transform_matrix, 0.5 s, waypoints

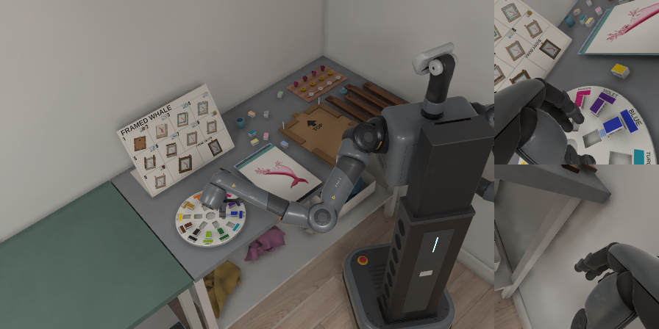R 291 -172 730, 1 1 -100, 92 -39 1, 96, tips 17 -13 122, 29 106 123, 6 107 125, -18 107 121. L 71 710 879, -2 0 -100, -100 -1 2, 41, tips 17 -18 123, 26 -76 125, 6 -76 125, -13 -40 67. Base. Camera -1047 619 2252, 69 -1 -72, -12 -99 -10
right matrix: 0.392 0.920 0.011 0.291 0.920 -0.392 0.006 -0.172 0.009 0.008 -1.000 0.730; gripper: 0.096; thumb: 0.017 -0.013 0.122; index: 0.029 0.106 0.123; middle: 0.006 0.107 0.125; ring: -0.018 0.107 0.121
left matrix: 0.011 -1.000 -0.015 0.071 -1.000 -0.011 0.000 0.710 0.000 0.015 -1.000 0.879; gripper: 0.041; thumb: 0.017 -0.018 0.123; index: 0.026 -0.076 0.125; middle: 0.006 -0.076 0.125; ring: -0.013 -0.040 0.067
base: 0.000 0.000 0.000

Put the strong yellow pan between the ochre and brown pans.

right matrix: 0.392 0.920 0.011 0.291 0.920 -0.392 0.006 -0.171 0.010 0.008 -1.000 0.729
left matrix: 0.285 -0.959 -0.008 0.180 -0.959 -0.285 -0.004 0.600 0.001 0.009 -1.000 0.852; index: 0.027 -0.076 0.125; middle: 0.006 -0.075 0.124; ring: -0.013 -0.040 0.066
